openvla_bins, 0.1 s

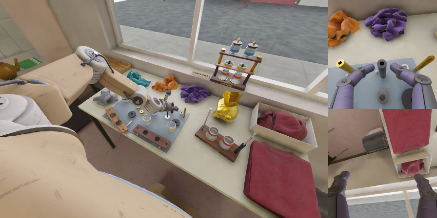R 603 155 203, 32 41 85, -63 -58 52, 126, tips 0 -74 146, 0 74 147. L 51 -22 758, 45 -3 89, 81 44 -39, 30, tips 0 23 146, 0 -23 146. Base. Head 36 48. Camera 627, 0 -67 -74

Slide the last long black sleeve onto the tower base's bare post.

128 128 128 128 128 128 255 128 128 128 128 128 128 128 129 129 128 128 128 49 128 127 128 128 129 128 128 128 128 128 128
